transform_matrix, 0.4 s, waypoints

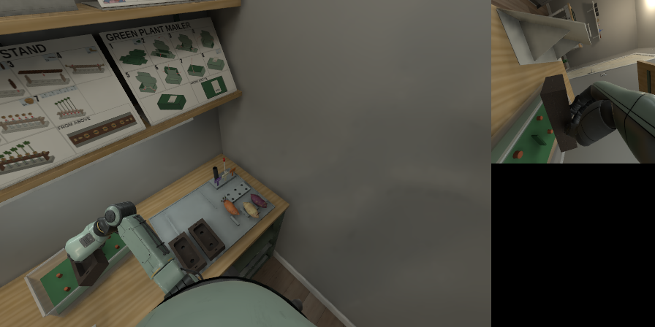R 530 474 195, 40 43 -81, -60 79 12, 6, tips 21 44 148, 32 69 150, 10 69 150, -14 52 67. Base. Camera 109 -21 933, 68 -19 -71, -27 -96 0
matrix: -0.693 -0.599 0.402 0.530 -0.436 0.791 0.428 0.474 -0.574 0.122 -0.809 0.195; gripper: 0.006; thumb: 0.021 0.044 0.148; index: 0.032 0.069 0.150; middle: 0.010 0.069 0.150; ring: -0.014 0.052 0.067
base: 0.000 0.000 0.000

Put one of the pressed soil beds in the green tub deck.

matrix: -0.678 -0.630 0.379 0.518 -0.457 0.765 0.454 0.574 -0.575 0.134 -0.807 0.192; gripper: 0.000; thumb: 0.025 0.076 0.134; index: 0.027 0.050 0.142; middle: 0.007 0.050 0.140; ring: -0.013 0.052 0.067
